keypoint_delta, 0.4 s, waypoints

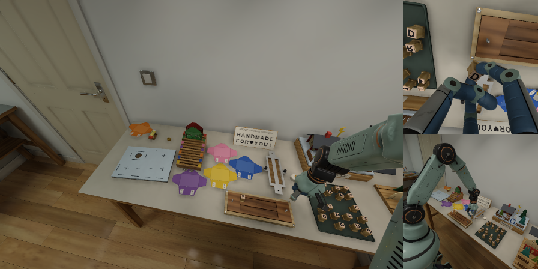R 402 634 280, 2 100 -1, -83 2 56, 26, tips 0 29 102, 15 9 147, -15 8 147. Base. Head 11 44. Camera 737, 0 70 71, 100 0 0

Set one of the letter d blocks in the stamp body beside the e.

R357504510491500517508500482t500500500i493500497m507499498 B500500500
